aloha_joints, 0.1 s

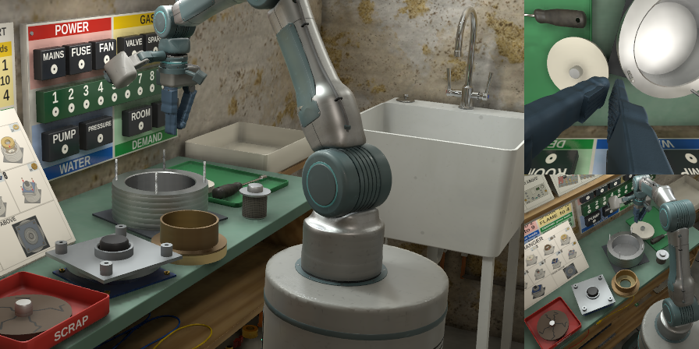R joints 30 28 86 0 66 -8, 537 -296 180, 1 0 -100, 38 92 1, 5. Torso joints 75. Base. Camera -357 1470 632, 34 -90 -27, -93 -36 4
[0.532, 0.481, 1.499, 0.008, 1.152, -0.143, 0.06, 0.075, 0.000, 0.000, 0.000]

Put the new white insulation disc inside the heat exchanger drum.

[0.584, 0.547, 1.412, 0.048, 1.200, -0.214, 0.41, 0.075, 0.000, 0.000, 0.000]
